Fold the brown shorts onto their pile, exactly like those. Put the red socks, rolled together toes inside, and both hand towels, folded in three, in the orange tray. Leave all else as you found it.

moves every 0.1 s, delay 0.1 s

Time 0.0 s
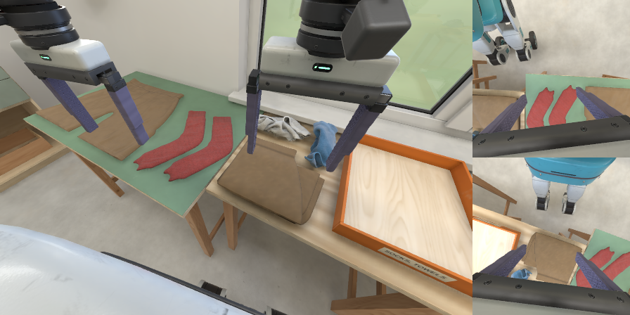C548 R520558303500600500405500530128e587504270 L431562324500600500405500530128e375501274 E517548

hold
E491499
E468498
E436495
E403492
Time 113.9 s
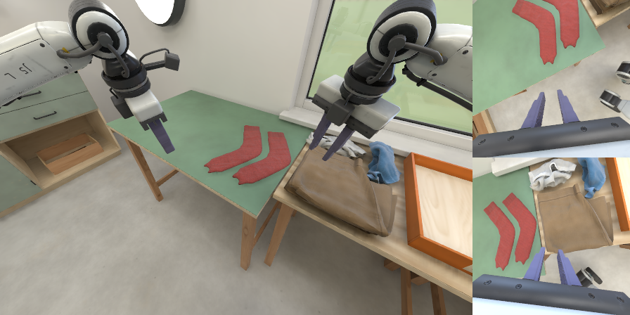C541 R551572337502597526559520421032e609533282 L449572344502597526559520421032e389529286 E500541

R501500500500500500500 L501500500 B500500521
hold
R501500499 L501500500 B508500501
B521500498
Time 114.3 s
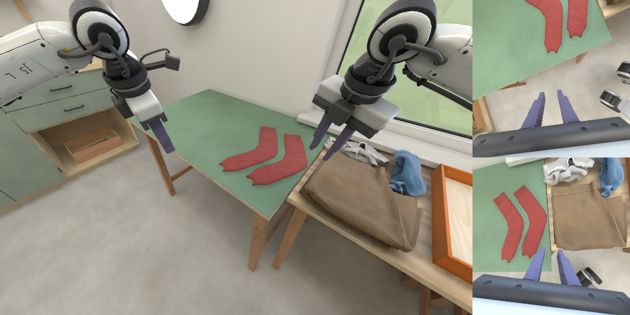C541 R551572337502597526559520421032e609533283 L449572344502597526559520421032e389529287 E500541

B535500499
B547500499
B555500499
B559500498
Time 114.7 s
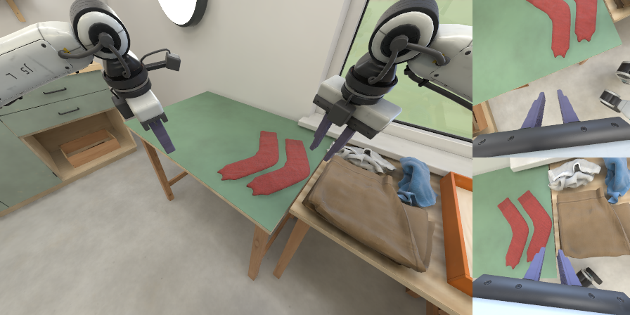C541 R551572337502597526559520422032e610533282 L449572344502596526559520422032e389529286 E500541

B558500498
B553500499
B544500499
B532500499
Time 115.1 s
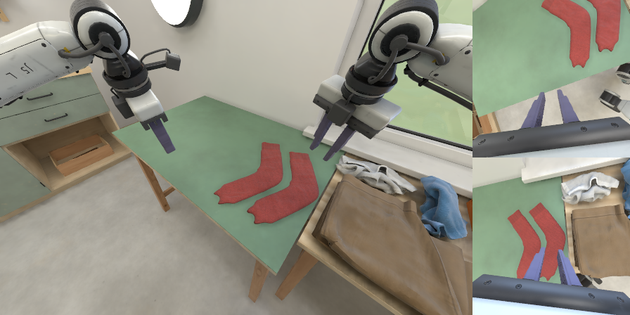C541 R551572336502597525559519421032e609533283 L449572344502597526559520421032e389529288 E500541

B518500500
hold
hold
hold
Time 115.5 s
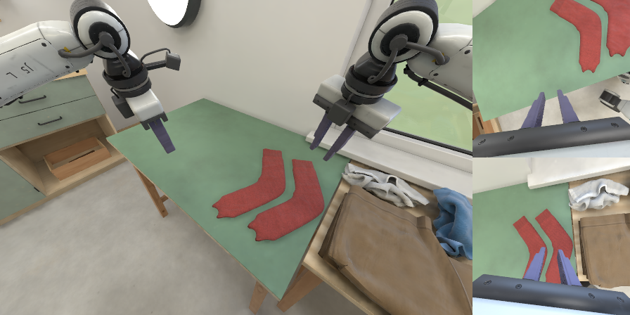C542 R551572336502597525559519421032e609533281 L449572344502597526559520421032e389529286 E500541

L500500501
hold
hold
R497501498499498500500
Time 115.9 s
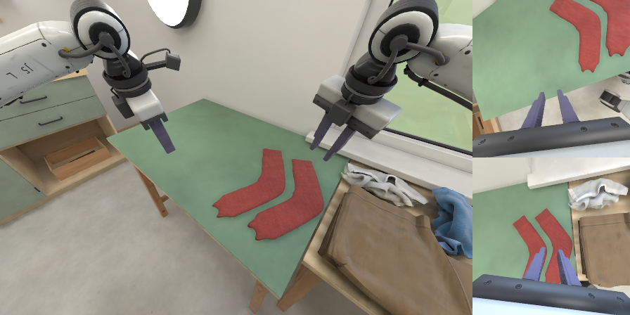C541 R551572336502597526559520422032e609533282 L449572344502597526559520421032e389529286 E500541

R494503496499495499503
R492505494498492499500
R489506492497490499506
R486508490497488499500
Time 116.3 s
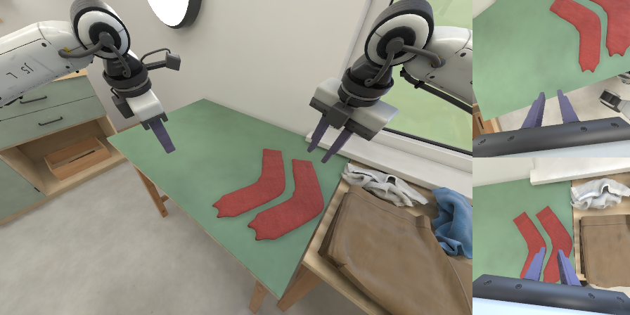C541 R549573335501597524564518426032e609533282 L449572344502597526559520421032e389529286 E500541

R484510488496486499500
R484511488496486499503
R484511488496486498505
R484511488496485498500
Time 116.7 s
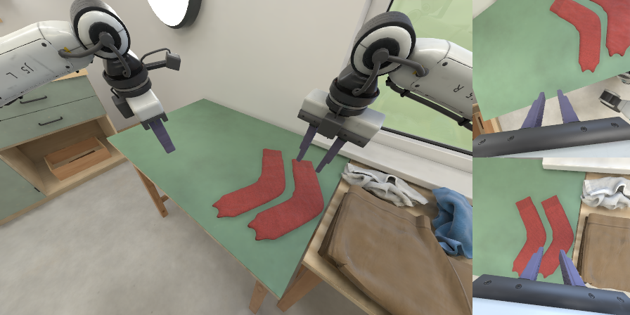C541 R543577330499598519578513439041e606535284 L449572344502597526559520421032e389529286 E500541

R485512489496485499503
R485513489496485499500
R485513489496485498503
R485513490496485498500
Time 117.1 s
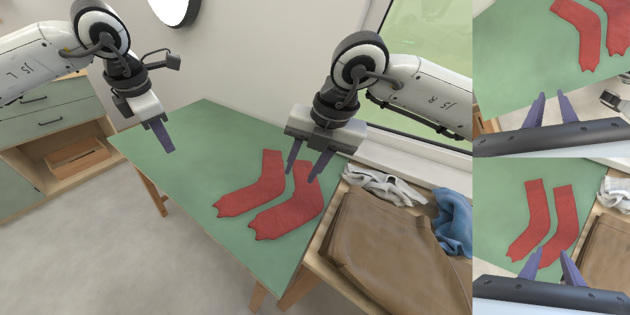C541 R535583324498599512592507461049e602537288 L449572344502597526559520421032e389529286 E500541

R485514490496486499503
R486514490496486499500
R486514490496485498503
R486514490496485498500
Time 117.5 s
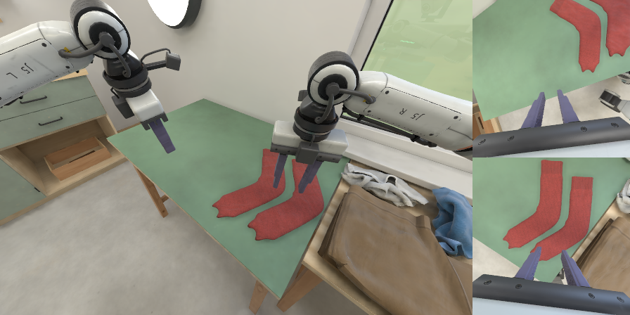C541 R529588320498600506598503479052e598539290 L449572344502597526559520421032e389529286 E500541

R486515491496485499500
R486515491498485500500
R485515490499485500500
R485515489500485500500
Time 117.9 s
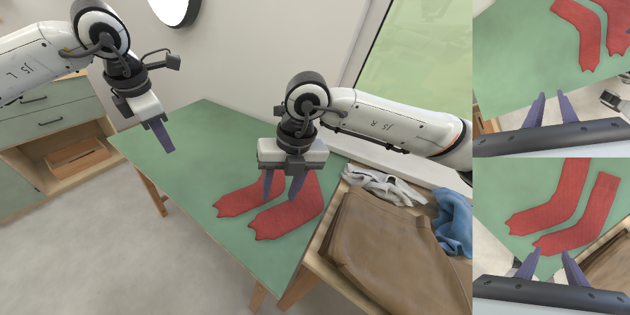C541 R522596316500600500600500506055e592543294 L449572344502597526559520421032e389529286 E500541

R484515490500485500500
R485516490500485500500
R486518491500485500500
R490520494500485500500
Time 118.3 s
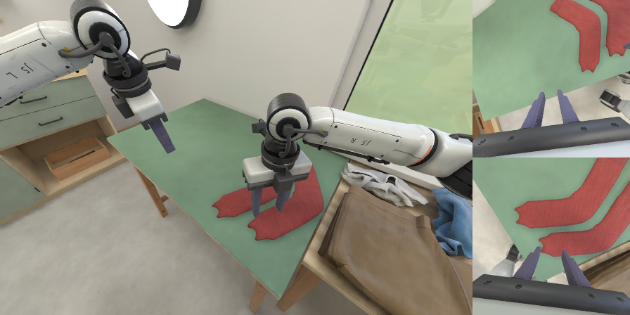C541 R516602312500600500597500526055e588546295 L449572344502597526559520421032e389529286 E500541

R493523495500486501500
R496525498500491501500
R499525499500496500500
R500522500
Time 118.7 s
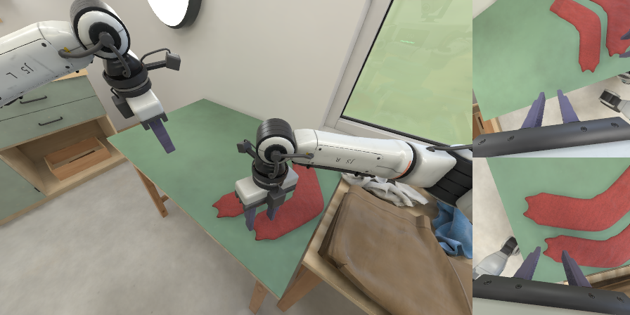C541 R513612309500600500590500544055e586551296 L449572344502597526559520421032e389529286 E500541

R500518500
R500510501
R501504500500500500500
R500500500
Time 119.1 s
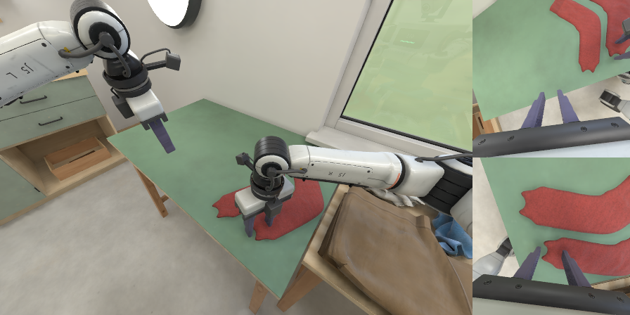C541 R512620309500600500589500545055e586555295 L449572344502597526559520421032e389529286 E500541

hold
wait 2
R500500500
R500501500
R500502500
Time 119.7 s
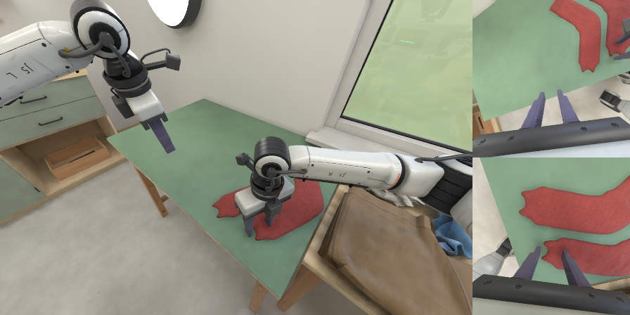C541 R512620309500600500589500545055e586555295 L449572344502597526559520421032e389529286 E500541

R500502500
hold
R500501500
R500502500
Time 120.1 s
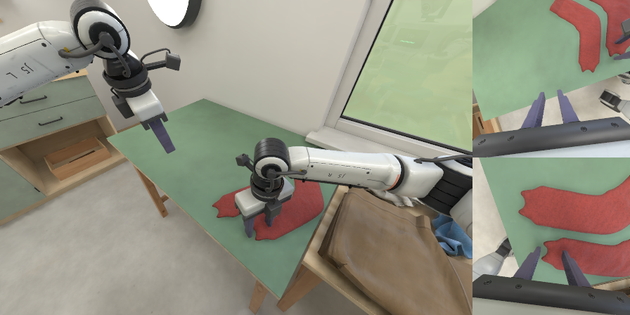C541 R512620309500600500589500545055e586555295 L449572344502597526559520421032e389529286 E500541

hold
R500501500500500500495
hold
R500501500
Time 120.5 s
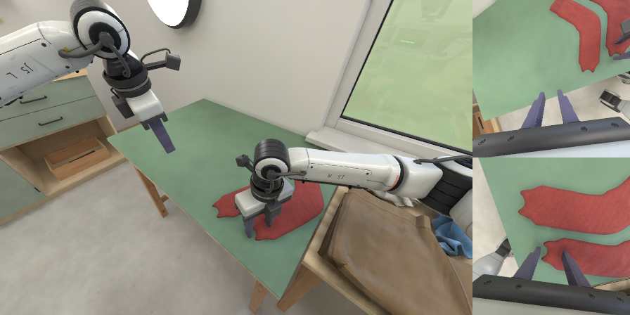C541 R513621309500600500589500545050e586555295 L449572344502597526559520421032e389529286 E500541

R500502500
R501502500500500500496
R502501501
R502502501500500500495
